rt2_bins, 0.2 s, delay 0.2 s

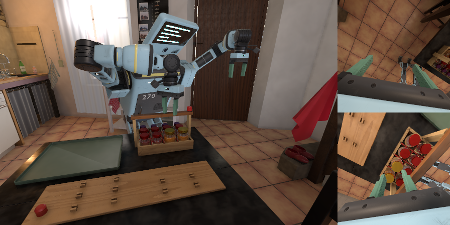R 482 -125 948, -1 0 -100, -91 -41 0, 43. L 465 367 1079, 0 0 -100, 0 -100 0, 110. Base. Camera 1021 -483 1172, -79 51 -33, 55 84 -1

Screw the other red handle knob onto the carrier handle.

0 135 87 116 128 129 138 155 128 128 128 128 128 128 0 128 128 128
